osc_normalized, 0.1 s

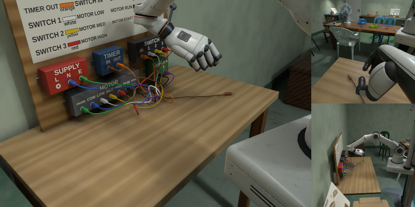R 641 -114 145, 10 -54 -84, -94 -32 10, 10, tips 24 45 155, 25 90 157, 9 62 105, -14 57 94, -30 55 85. Base. Camera -118 475 497, 79 -38 -48, -45 -89 -4

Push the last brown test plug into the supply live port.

[-0.012, -0.065, -0.063, 0.009, -0.013, -0.102, 0.86, 0.000, 0.000, 0.000, 0.000, 0.000, 0.000, 0.000, 0.000, 0.000, 0.000, 0.000, 0.000, 0.000, 0.000, 0.000, 0.000, 0.000, 0.000]
